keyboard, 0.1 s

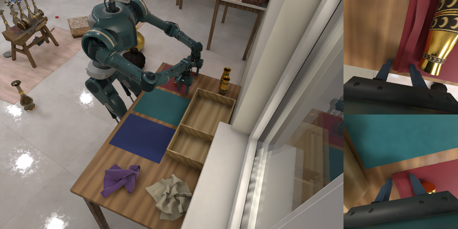R 141 1089 1148, 1 100 -1, -92 1 38, 49. L 219 1089 1328, 1 100 -1, -92 1 39, 48. Base. Camera 1102, 5 76 65, 100 -6 0

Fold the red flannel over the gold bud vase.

R> d2 s1 x1 L> d2 s1 x1
